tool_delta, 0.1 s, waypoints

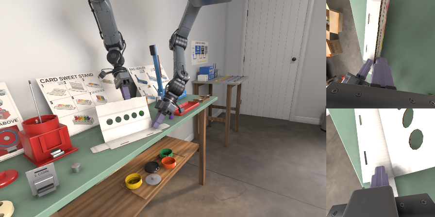R -56 306 742, -54 76 -37, -56 1 83, 0. L -177 185 772, 23 91 -35, -51 42 75, 0. Base. Camera 1176, -2 29 96, 100 6 0

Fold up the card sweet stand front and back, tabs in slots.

R493501506500499499501 L500499500500500500500 B500500500
